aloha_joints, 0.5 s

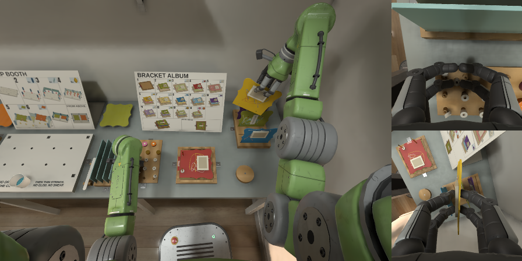R joints 18 16 85 17 81 -156 78, 571 -298 319, 9 20 -98, 92 -39 0, 2, tips 18 -7 146, 18 11 146, -18 9 146, -18 -9 146. L joints 0 -29 50 76 28 -118 -147, 406 250 13, 2 21 -98, 100 -9 0, 0, tips 18 10 128, 18 -6 127, -18 -12 130, -18 13 130. Torso joints 763. Base. Head -5 57. Camera 103 -7 797, 54 -5 -84, -9 -100 0
[0.004, -0.506, 0.868, 1.333, 0.483, -2.053, -2.571, 0.00, 0.018, 0.010, 0.128, 0.018, -0.006, 0.127, -0.018, -0.012, 0.130, -0.018, 0.013, 0.130, 0.308, 0.275, 1.489, 0.293, 1.406, -2.720, 1.370, 0.01, 0.018, -0.007, 0.146, 0.018, 0.011, 0.146, -0.018, 0.009, 0.146, -0.018, -0.009, 0.146, 0.763, 0.000, 0.000, 0.000, -0.088, 0.994]

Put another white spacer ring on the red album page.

[-0.094, -0.512, 1.000, 1.304, 0.585, -2.236, -2.387, 0.06, 0.018, 0.012, 0.131, 0.018, -0.012, 0.130, -0.018, -0.011, 0.130, -0.018, 0.012, 0.130, 0.309, 0.276, 1.488, 0.292, 1.406, -2.720, 1.369, 0.00, 0.018, 0.016, 0.132, 0.019, -0.018, 0.130, -0.017, -0.025, 0.124, -0.017, 0.017, 0.132, 0.763, 0.000, 0.000, 0.000, -0.088, 0.994]
